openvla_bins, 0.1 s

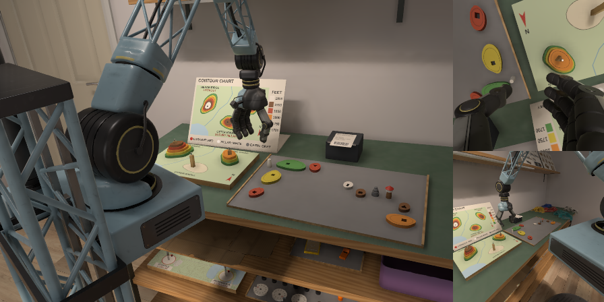R 100 -63 1369, 9 90 42, -67 -26 69, 64, tips 0 -45 176, 30 43 178, 0 43 178, -30 43 178. Base. Camera 661, -9 -90 -42

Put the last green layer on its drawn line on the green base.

141 128 125 131 156 141 109 128 128 128 128 128 128 128 128 128 128 128 128 128 128 128
